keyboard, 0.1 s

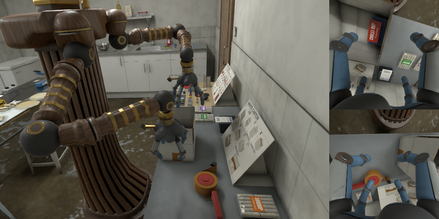R -13 582 790, 4 97 26, 81 -18 56, 104, tips 0 -62 179, 62 0 179, 0 62 179, -62 0 179. L 108 524 1213, 0 100 0, -78 0 63, 189, tips 0 104 179, 104 0 179, 0 -104 179, -104 0 179. Base. Camera 1544, -3 43 90, 100 7 0

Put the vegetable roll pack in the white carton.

L> d8 w11 e8 x1
